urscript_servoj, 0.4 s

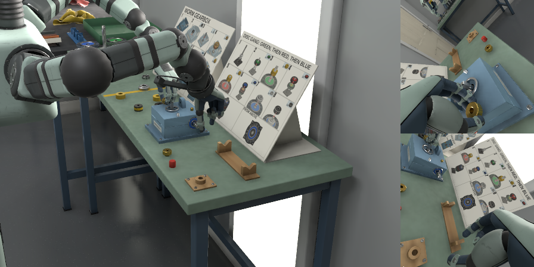R joints 162 71 27 117 50 -15 -79, 449 -311 172, 0 -1 -100, 82 58 0, 20, tips 13 16 105, 13 62 105, 5 37 62, -9 34 55. L joints 127 29 34 105 8 -21 -82, 487 84 91, 1 0 -100, -25 97 0, 18, tips 14 -23 104, 20 -54 105, 5 -54 105, -8 -35 47. Torso joints 753. Base. Camera -51 -1400 695, 37 83 -42, 92 -40 1
servoj([2.8207, 1.2472, 0.4749, 2.0452, 0.8767, -0.2665, -1.3745]) # right
rq_move(190) # right
set_thumb([0.013, 0.016, 0.105]) # right
set_index([0.013, 0.062, 0.105]) # right
set_middle([0.005, 0.037, 0.062]) # right
set_ring([-0.009, 0.034, 0.055]) # right
servoj([2.2114, 0.5044, 0.5993, 1.8334, 0.1383, -0.3728, -1.4292]) # left
rq_move(197) # left
set_thumb([0.014, -0.023, 0.104]) # left
set_index([0.020, -0.054, 0.105]) # left
set_middle([0.005, -0.054, 0.105]) # left
set_ring([-0.008, -0.035, 0.047]) # left
set_torso([0.753])
set_base([0.000, 0.000, 0.0000])

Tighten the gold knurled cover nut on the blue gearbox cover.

set_index([0.013, 0.063, 0.105]) # right
set_ring([-0.009, 0.034, 0.054]) # right
servoj([2.1100, 0.2725, 0.5031, 1.4426, -0.0418, -1.0487, -1.9578]) # left
rq_move(244) # left
set_thumb([0.013, -0.039, 0.099]) # left
set_index([0.018, -0.045, 0.102]) # left
set_middle([0.005, -0.047, 0.102]) # left
set_ring([-0.008, -0.035, 0.048]) # left
set_base([0.000, 0.000, 0.0002])
